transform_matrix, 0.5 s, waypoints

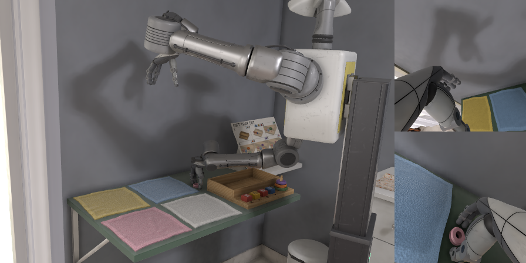R 635 -261 16, 0 0 -100, 78 -62 1, 52, tips 13 17 134, 25 84 136, 7 85 135, -11 44 71. L 675 -16 528, 0 0 -100, -100 0 0, 104, tips 9 10 133, 25 -112 135, 6 -113 135, -11 -113 131. Base. Camera -195 1266 669, 47 -86 -22, -87 -49 4
right matrix: 0.622 0.783 0.004 0.635 0.783 -0.622 -0.004 -0.261 0.000 0.005 -1.000 0.016; gripper: 0.052; thumb: 0.013 0.017 0.134; index: 0.025 0.084 0.136; middle: 0.007 0.085 0.135; ring: -0.011 0.044 0.071
left matrix: 0.000 -1.000 -0.002 0.675 -1.000 0.000 0.001 -0.016 -0.001 0.002 -1.000 0.528; gripper: 0.104; thumb: 0.009 0.010 0.133; index: 0.025 -0.112 0.135; middle: 0.006 -0.113 0.135; ring: -0.011 -0.113 0.131
base: 0.000 0.000 0.000

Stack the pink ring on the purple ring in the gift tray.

right matrix: 0.622 0.783 0.003 0.634 0.783 -0.622 -0.003 -0.261 0.000 0.004 -1.000 0.016; gripper: 0.037; thumb: 0.014 0.023 0.134; index: 0.025 0.076 0.136; middle: 0.007 0.076 0.135
left matrix: 0.000 -1.000 -0.001 0.675 -1.000 0.000 0.001 -0.016 -0.001 0.001 -1.000 0.528
